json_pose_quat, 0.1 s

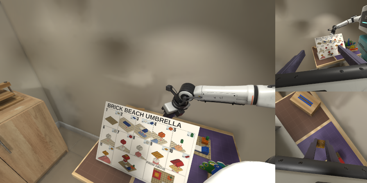R 449 -494 108, 35 -8 -93, -23 -97 0, 31. L 378 271 378, 27 -95 -16, -96 -28 4, 128. Base. Head -37 32. Camera 142 -54 619, 68 -51 -53, -60 -80 0
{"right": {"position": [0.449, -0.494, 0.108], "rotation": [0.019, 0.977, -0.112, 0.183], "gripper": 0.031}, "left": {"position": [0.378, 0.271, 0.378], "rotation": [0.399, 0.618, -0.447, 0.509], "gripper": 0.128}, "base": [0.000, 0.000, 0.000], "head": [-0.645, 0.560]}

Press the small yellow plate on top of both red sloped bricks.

{"right": {"position": [0.418, -0.516, 0.121], "rotation": [0.039, 0.956, -0.228, 0.178], "gripper": 0.021}}
